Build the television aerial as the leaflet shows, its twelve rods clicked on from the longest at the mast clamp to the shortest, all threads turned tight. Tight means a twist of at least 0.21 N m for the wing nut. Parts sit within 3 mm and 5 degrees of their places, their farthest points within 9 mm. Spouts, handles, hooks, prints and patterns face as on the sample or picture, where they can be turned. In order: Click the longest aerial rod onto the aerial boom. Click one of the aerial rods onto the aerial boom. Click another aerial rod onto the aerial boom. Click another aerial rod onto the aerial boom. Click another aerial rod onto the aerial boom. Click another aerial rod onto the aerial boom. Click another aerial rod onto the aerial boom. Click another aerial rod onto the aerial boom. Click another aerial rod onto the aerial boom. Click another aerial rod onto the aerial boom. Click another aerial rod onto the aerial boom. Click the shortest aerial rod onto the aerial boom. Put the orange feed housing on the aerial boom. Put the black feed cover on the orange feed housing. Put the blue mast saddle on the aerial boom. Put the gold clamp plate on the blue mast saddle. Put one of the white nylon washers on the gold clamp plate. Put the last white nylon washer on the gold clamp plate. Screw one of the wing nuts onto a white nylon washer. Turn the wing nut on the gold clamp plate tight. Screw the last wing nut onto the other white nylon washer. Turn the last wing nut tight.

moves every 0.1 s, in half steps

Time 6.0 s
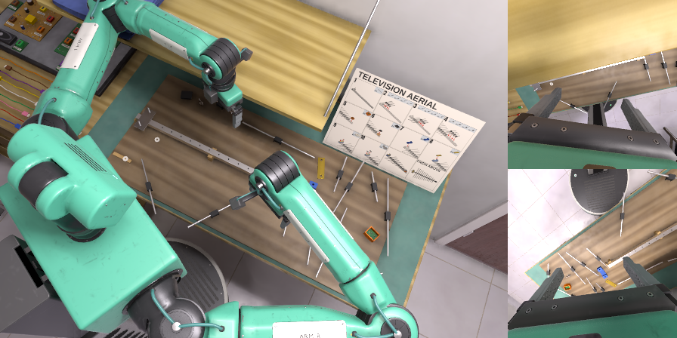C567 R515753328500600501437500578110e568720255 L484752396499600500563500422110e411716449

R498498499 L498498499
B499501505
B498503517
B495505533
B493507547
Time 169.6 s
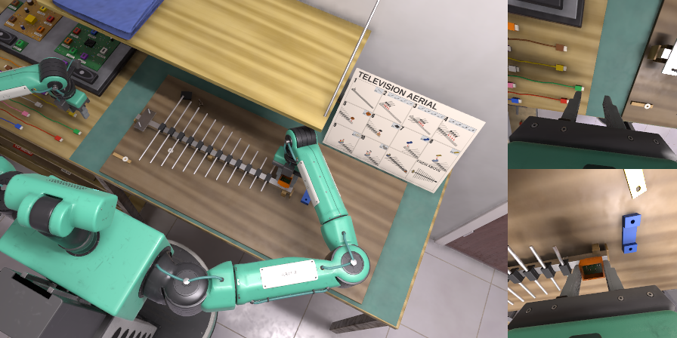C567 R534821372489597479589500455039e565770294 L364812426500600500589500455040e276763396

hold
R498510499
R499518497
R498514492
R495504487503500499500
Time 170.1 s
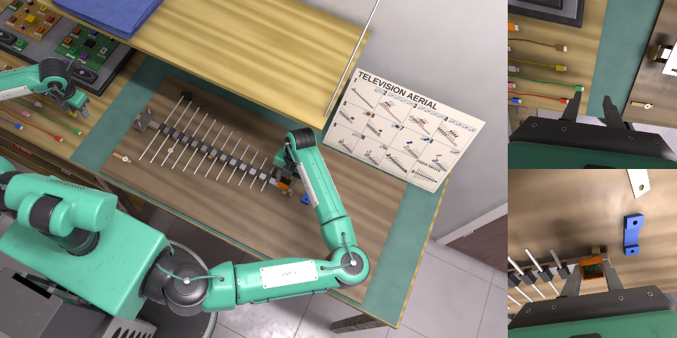C567 R534823371489597479589500455039e565771294 L364812426500600500589500455040e276763396

R493502488512500493500
R497502493522500489500
R498502496526500486500
R499504497525500488500
R501512498517500492500
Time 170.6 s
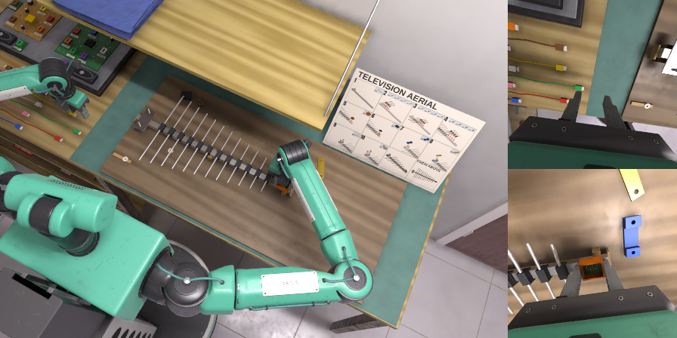C567 R534824370499600499589500455039e566771285 L364812426500600500589500455040e276763396

R500520500
R500524500
R500532500
hold
hold
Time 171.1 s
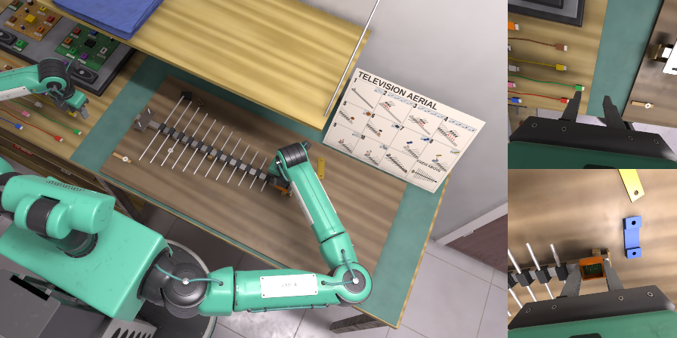C567 R534825370500600500589500455039e566772284 L363812425500600500589500455040e276762396

R501518498
R501506498
R501498498
R501490498
hold
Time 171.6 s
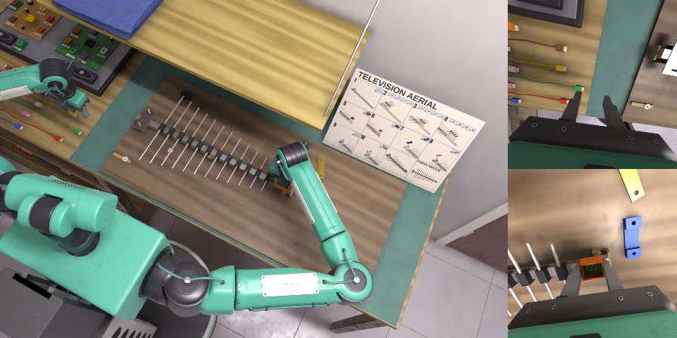C567 R534824371500600499589500455039e566772284 L364812426500600500589500455040e276763396

R500490500
hold
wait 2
R501500498
R501504498502500501515
R501506498
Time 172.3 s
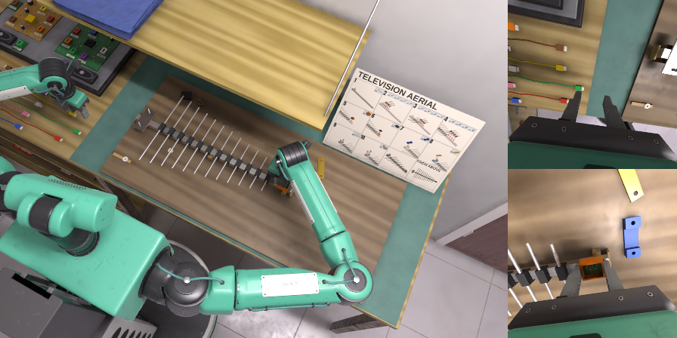C567 R534824371500600500589500455045e566772284 L364812426500600500589500455040e276763396

R501502498500500500500
hold
R498496499
R498488499
R497476501
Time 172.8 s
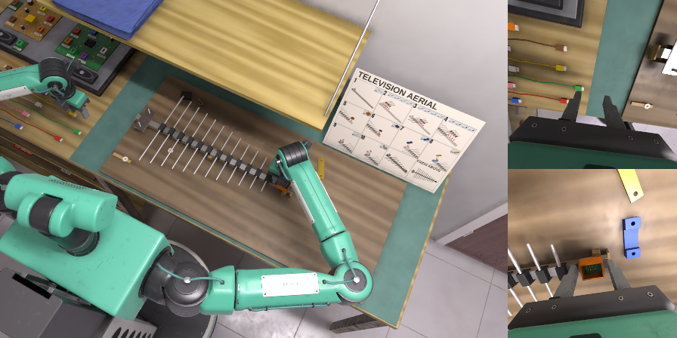C567 R534824371500600500589500455054e566772284 L364812426500600500589500455040e276763396

R489460509
R474450524500496500504
R454460546500494500500e493484570
R436480565500492500500
R426492576500490500500
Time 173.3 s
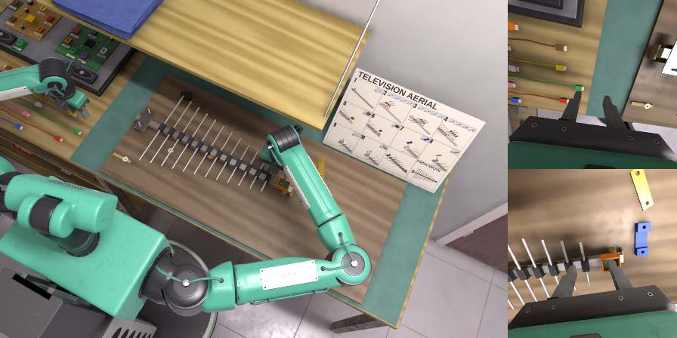C567 R525815380500600500591500458058e565769297 L364812426500600500589500455040e276763396

R425498577500490500500
R426498576501490498500
R425498575503492499500
R425500575502492501500
R426500576500490500500
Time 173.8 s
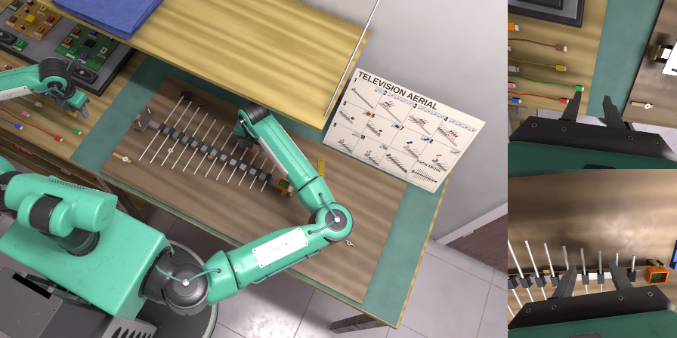C567 R505815401500600500594500466058e555770324 L364812426500600500589500455040e276763396

R426498576500490500500
R426498576502490501500
R426498576503490499500
R426498576503490499500
R426498576502490501500
